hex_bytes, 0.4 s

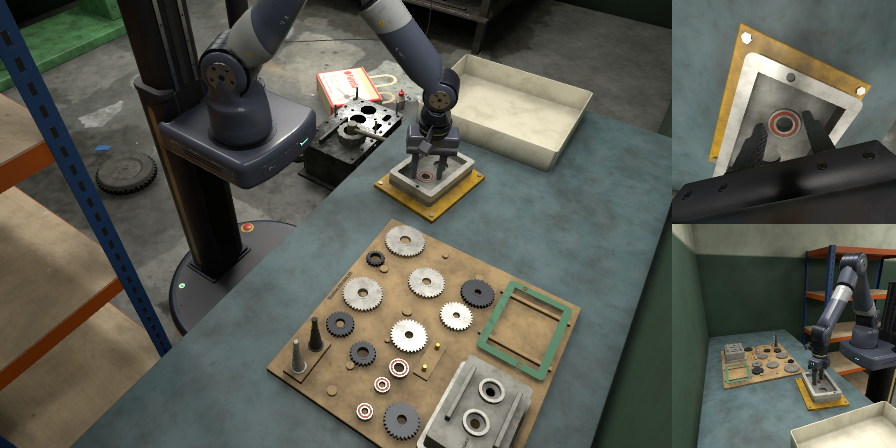R 215 761 873, 1 100 1, -100 1 9, 48. Base. Camera 811, 0 73 68, 100 0 0

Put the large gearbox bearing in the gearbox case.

8468006D0800800800901800800800
